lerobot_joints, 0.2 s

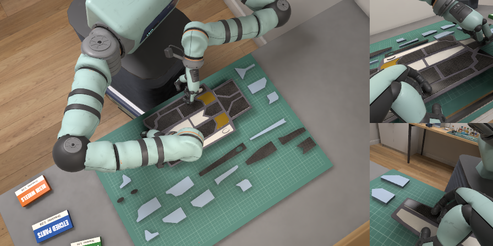R joints 113 86 -100 118 -108 134 32, 377 -347 46, -8 -50 -87, -94 32 -10, 16, tips 14 19 90, 14 59 91, 5 36 62. L joints 96 25 -68 130 76 -97 143, 342 -139 45, -27 -45 -85, -93 36 10, 14, tips 14 -21 90, 14 -58 92, 5 -37 62. Torso joints 104. Base. Camera 584 -419 1016, -17 21 -96, 78 62 0
{"right_j1.pos": 112.8, "right_j2.pos": 86.1, "right_j3.pos": -99.7, "right_j4.pos": 117.8, "right_j5.pos": -108.4, "right_j6.pos": 134.1, "right_j7.pos": 32.2, "right_grip.pos": 20, "right_thumb_x.pos": 13.7, "right_thumb_y.pos": 19.1, "right_thumb_z.pos": 90.3, "right_index_x.pos": 13.9, "right_index_y.pos": 59.3, "right_index_z.pos": 91.5, "right_middle_x.pos": 5.5, "right_middle_y.pos": 36.4, "right_middle_z.pos": 62.2, "left_j1.pos": 95.6, "left_j2.pos": 25.5, "left_j3.pos": -67.6, "left_j4.pos": 130.4, "left_j5.pos": 75.7, "left_j6.pos": -96.9, "left_j7.pos": 142.7, "left_grip.pos": 18, "left_thumb_x.pos": 13.7, "left_thumb_y.pos": -20.5, "left_thumb_z.pos": 90.4, "left_index_x.pos": 14.3, "left_index_y.pos": -58.1, "left_index_z.pos": 92.0, "left_middle_x.pos": 5.5, "left_middle_y.pos": -36.7, "left_middle_z.pos": 61.8, "t1.pos": 104.0, "forward.pos": 0.0, "left.pos": 0.0, "turn_left.pos": 0.0}

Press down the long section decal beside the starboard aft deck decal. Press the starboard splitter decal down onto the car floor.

{"right_j1.pos": 111.5, "right_j2.pos": 85.7, "right_j3.pos": -99.7, "right_j4.pos": 117.6, "right_j5.pos": -108.3, "right_j6.pos": 132.7, "right_j7.pos": 32.8, "right_grip.pos": 20, "right_thumb_x.pos": 13.6, "right_thumb_y.pos": 19.2, "right_thumb_z.pos": 90.3, "right_index_x.pos": 13.8, "right_index_y.pos": 59.3, "right_index_z.pos": 91.4, "right_middle_x.pos": 5.5, "right_middle_y.pos": 36.4, "right_middle_z.pos": 61.6, "left_j1.pos": 94.5, "left_j2.pos": 25.3, "left_j3.pos": -68.3, "left_j4.pos": 130.1, "left_j5.pos": 74.2, "left_j6.pos": -96.4, "left_j7.pos": 142.0, "left_grip.pos": 17, "left_thumb_x.pos": 13.8, "left_thumb_y.pos": -20.7, "left_thumb_z.pos": 90.4, "left_index_x.pos": 14.2, "left_index_y.pos": -58.1, "left_index_z.pos": 91.9, "left_middle_x.pos": 5.5, "left_middle_y.pos": -36.7, "left_middle_z.pos": 62.0, "t1.pos": 103.9, "forward.pos": 0.1, "left.pos": 0.2, "turn_left.pos": 0.0}
